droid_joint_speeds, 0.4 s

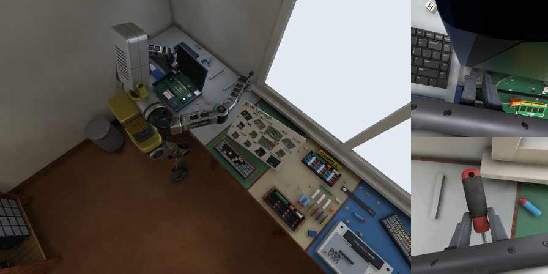R joints 84 25 -91 50 87 -56 1, 684 -184 146, 43 20 -88, 41 -91 0, 28. L joints 60 70 -77 108 66 -70 45, 431 335 66, 20 2 -98, 6 -100 0, 12. Torso joints 398. Base. Camera -52 -726 1268, 23 34 -91, 79 -61 -2

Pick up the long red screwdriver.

[0.00, 0.00, 0.00, 0.00, 0.00, 0.00, 0.00, 1.00, 0.01, 0.01, 0.01, 0.01, 0.02, -0.03, -0.01, 0.89, 0.000, 0.000, 0.000, 0.000]
